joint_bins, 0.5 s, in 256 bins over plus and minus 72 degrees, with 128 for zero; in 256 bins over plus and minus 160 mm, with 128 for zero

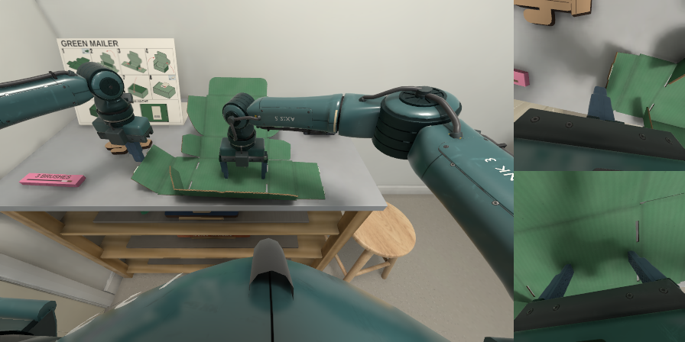R joints 90 0 -102 69 -86 78 -113, 486 60 15, 1 0 -100, 3 -100 0, 100. L joints 96 59 -99 91 89 -89 33, 486 360 70, -1 9 -100, 1 -100 -9, 0. Torso joints 308. Base. Head 3 47. Camera 106 4 436, 68 4 -73, 5 -100 0

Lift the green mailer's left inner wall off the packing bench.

128 128 128 128 128 128 128 232 117 132 127 122 126 140 119 0 128 128 128 128 128 128
